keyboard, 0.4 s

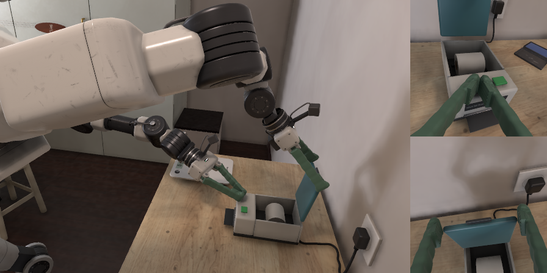R 318 427 681, 69 71 -9, -13 0 -99, 119. L 138 551 726, 80 37 -47, -51 0 -86, 0. Camera 1419, 3 45 89, 100 -6 0

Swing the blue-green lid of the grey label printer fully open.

R> x10
